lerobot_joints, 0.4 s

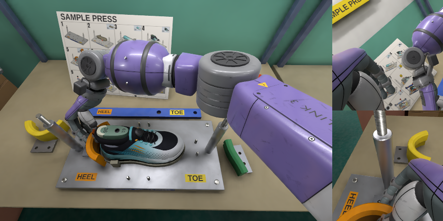R joints 101 -12 -94 60 110 -67 -6, 355 227 78, -55 -19 -81, 8 95 -29, 13, tips 12 23 126, 21 51 123, 4 51 121, -12 50 119. L joints 136 111 -86 132 112 -55 -14, 371 313 317, 28 -19 -94, -77 54 -34, 34, tips 16 -8 124, 21 -57 125, 4 -57 125, -13 -60 122. Torso joints 423. Base. Head 0 54. Camera 162 0 494, 58 0 -81, 0 -100 0
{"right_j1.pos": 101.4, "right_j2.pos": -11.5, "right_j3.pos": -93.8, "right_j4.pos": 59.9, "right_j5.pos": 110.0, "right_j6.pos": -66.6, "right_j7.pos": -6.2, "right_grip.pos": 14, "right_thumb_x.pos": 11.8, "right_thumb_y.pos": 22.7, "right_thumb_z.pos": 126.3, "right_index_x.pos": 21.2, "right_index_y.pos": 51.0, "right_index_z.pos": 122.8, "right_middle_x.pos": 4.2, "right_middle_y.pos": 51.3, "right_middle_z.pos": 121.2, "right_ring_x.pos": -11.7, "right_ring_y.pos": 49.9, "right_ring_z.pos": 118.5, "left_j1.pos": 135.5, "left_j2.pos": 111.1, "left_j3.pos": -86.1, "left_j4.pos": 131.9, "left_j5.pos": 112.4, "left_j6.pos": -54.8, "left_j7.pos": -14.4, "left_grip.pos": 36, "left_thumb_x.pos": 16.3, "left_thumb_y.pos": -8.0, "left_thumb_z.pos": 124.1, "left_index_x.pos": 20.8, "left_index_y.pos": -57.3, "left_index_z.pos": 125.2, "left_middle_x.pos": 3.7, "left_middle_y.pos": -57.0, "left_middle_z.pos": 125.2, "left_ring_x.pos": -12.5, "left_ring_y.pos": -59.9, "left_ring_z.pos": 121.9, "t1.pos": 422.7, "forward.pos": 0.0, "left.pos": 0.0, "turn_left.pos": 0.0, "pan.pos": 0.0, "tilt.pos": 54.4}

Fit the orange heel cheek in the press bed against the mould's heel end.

{"right_j1.pos": 101.5, "right_j2.pos": -11.6, "right_j3.pos": -93.7, "right_j4.pos": 59.8, "right_j5.pos": 110.1, "right_j6.pos": -66.7, "right_j7.pos": -6.2, "right_grip.pos": 19, "right_thumb_x.pos": 14.2, "right_thumb_y.pos": 20.3, "right_thumb_z.pos": 125.2, "right_index_x.pos": 21.2, "right_index_y.pos": 53.0, "right_index_z.pos": 122.8, "right_middle_x.pos": 4.2, "right_middle_y.pos": 54.2, "right_middle_z.pos": 121.2, "right_ring_x.pos": -11.7, "right_ring_y.pos": 52.9, "right_ring_z.pos": 119.5, "left_j1.pos": 135.5, "left_j2.pos": 111.1, "left_j3.pos": -86.1, "left_j4.pos": 131.9, "left_j5.pos": 112.4, "left_j6.pos": -54.8, "left_j7.pos": -14.4, "left_grip.pos": 36, "left_thumb_x.pos": 16.3, "left_thumb_y.pos": -8.0, "left_thumb_z.pos": 124.1, "left_index_x.pos": 20.8, "left_index_y.pos": -57.3, "left_index_z.pos": 125.2, "left_middle_x.pos": 3.7, "left_middle_y.pos": -57.0, "left_middle_z.pos": 125.2, "left_ring_x.pos": -12.5, "left_ring_y.pos": -59.9, "left_ring_z.pos": 122.0, "t1.pos": 422.7, "forward.pos": 0.0, "left.pos": 0.0, "turn_left.pos": 0.0, "pan.pos": 0.1, "tilt.pos": 54.4}
